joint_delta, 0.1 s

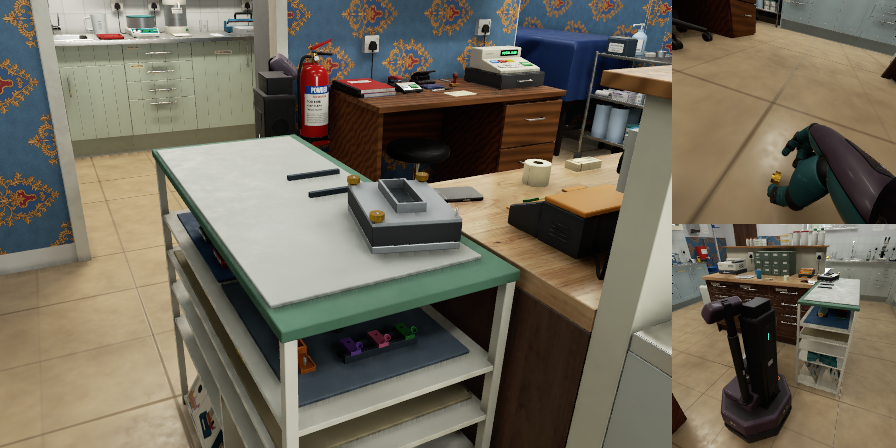R joints 60 84 -7 55 58 65 -97, 413 -406 64, -5 42 -90, 99 11 -1, 29, tips 15 17 125, 15 78 126, 6 44 75, -10 40 66, -22 39 60. Torso joints 60. Base. Camera -599 -2032 1294, 32 86 -40, 94 -34 2

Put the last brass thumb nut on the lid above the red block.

R514578498380483581573497t500502499i500495499m500500499r500500501l500500500
